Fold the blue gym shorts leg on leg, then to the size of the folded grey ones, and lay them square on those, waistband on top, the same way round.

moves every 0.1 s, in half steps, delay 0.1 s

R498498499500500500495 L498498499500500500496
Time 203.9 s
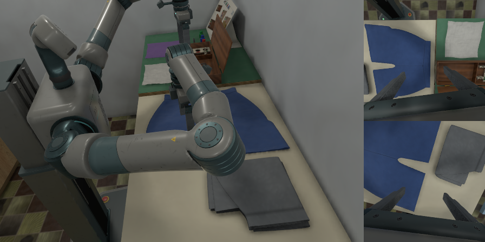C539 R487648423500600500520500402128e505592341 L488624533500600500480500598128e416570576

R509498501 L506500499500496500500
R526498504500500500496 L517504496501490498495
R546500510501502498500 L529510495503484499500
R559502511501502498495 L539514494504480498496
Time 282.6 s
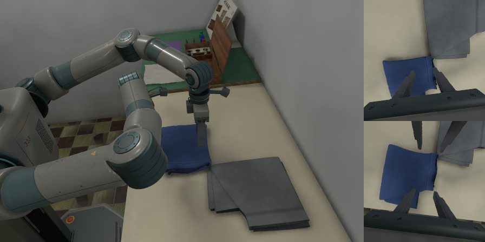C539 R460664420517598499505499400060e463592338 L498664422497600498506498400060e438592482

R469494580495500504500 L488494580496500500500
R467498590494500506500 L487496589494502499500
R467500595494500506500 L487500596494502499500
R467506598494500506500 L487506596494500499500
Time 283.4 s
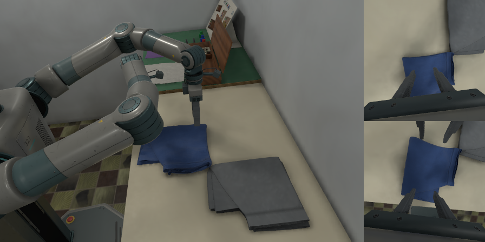C539 R450666450510599492505491401060e459594372 L495665452498600491505491401060e428594509

R487532567494500506500 L494532562492500497500e473526551
R491536553494500506500 L495534549
R494536541494500506500 L496536537494500499500
R494536529494500506500 L495538527496500500500
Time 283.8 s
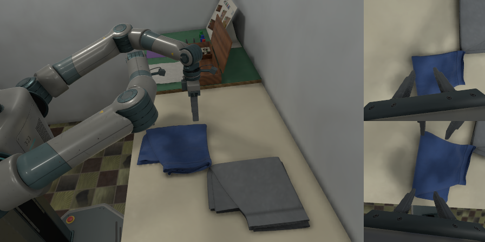C539 R448671463505599487505486401060e453599388 L494671464499599487505487401060e423598519

R496534518497500505500 L496536518495500497500
R498530511497500505500 L498530511497500498500
R498524503 L498524503497500498500
R497514501 L498514499
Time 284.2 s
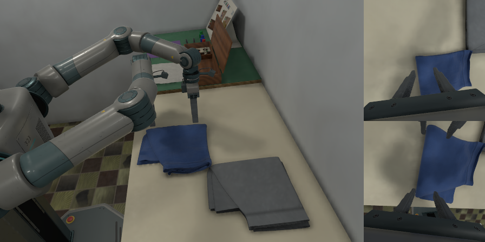C539 R447678468501599483506483402060e451605395 L494678469500599483505483402060e421604523

R498506499500500500500
hold
hold
hold
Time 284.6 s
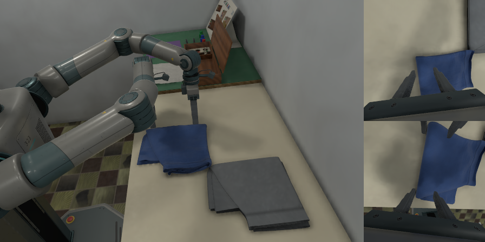C539 R447680468501598483505483402060e451606395 L494680469501598483505483402060e420604524

hold
hold
R499498494 L499498494
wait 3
R499498497
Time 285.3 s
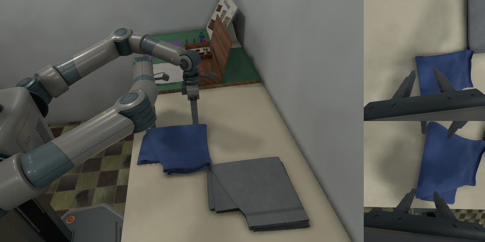C539 R447680468501599483506483402060e451606395 L494680468501598483505483402060e421604523

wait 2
R499504497 L499504497
R498512496 L499512497
R498522496 L498522499
R498528499 L498528499
R498534499 L498534499
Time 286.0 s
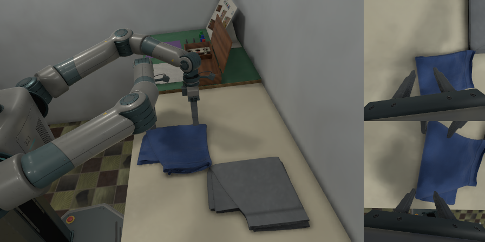C539 R447682467501598483506483402060e451607394 L494682468501598483505483402060e421605523

R498536499 L498536499
R498536496e499520509 L498536499
R498534496 L498534499500498500500
R498528499 L498530499
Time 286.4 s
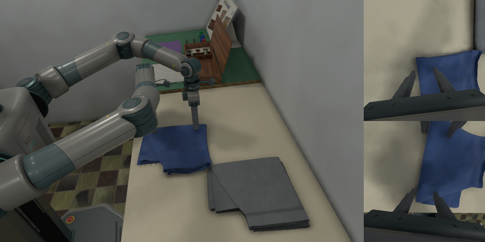C539 R447688468501598483505483402060e452611395 L494688469501598483505483402060e421609524

R498524499 L498522499
L498514499
R498506496
hold
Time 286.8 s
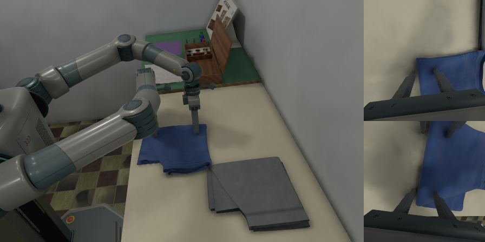C539 R447693468501598483505483402060e452613395 L494693469501598482506482402060e422611524

hold
R498498499
hold
R498500499 L498500496
R498502499
